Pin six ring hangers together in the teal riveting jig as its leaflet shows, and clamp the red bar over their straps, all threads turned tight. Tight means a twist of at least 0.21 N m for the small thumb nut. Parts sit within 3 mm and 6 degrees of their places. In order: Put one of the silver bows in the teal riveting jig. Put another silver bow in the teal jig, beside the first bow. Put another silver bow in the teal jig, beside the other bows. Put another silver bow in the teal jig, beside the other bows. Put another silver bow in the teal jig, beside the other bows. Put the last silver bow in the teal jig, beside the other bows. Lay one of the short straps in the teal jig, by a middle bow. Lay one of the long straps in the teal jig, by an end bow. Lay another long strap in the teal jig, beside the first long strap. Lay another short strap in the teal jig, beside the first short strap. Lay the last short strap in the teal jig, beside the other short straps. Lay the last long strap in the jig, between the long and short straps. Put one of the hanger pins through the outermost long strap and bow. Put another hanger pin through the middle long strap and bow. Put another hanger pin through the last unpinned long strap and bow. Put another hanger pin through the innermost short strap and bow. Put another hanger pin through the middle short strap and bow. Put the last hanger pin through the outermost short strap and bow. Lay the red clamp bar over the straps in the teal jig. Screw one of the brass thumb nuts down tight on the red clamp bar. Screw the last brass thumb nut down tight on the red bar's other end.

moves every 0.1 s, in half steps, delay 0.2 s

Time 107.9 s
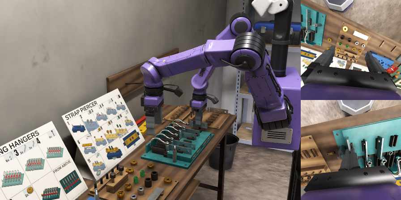C519 R560675656500600500454500411003e599548639 L503629541500600500473500404094e571551498

R499524502
R499520502
R493514502
R488506505
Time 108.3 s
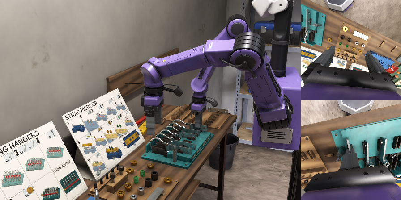C519 R560679656500600500454500411003e596550640 L503629541500600500473500404094e571551498

R483502509
R480500511
R478500510
R483498509
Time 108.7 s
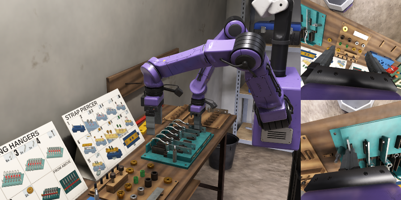C519 R558680657500600500454500411003e594552641 L503629541500600500473500404094e571551498

R488498507
hold
hold
hold
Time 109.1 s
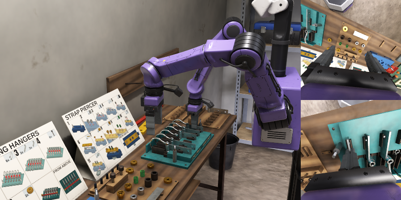C519 R555680659500600500454500411003e593552642 L503629541500600500473500404094e571551498

R500500500500500500523
hold
hold
hold
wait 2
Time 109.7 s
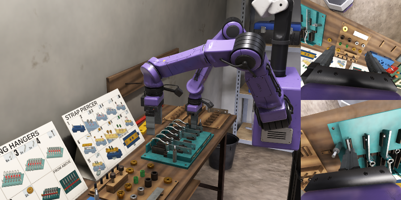C519 R555680659500600500454500411003e593553642 L503629541500600500473500404094e571551498

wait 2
R500496500
R500478500
R501454502
R508426515
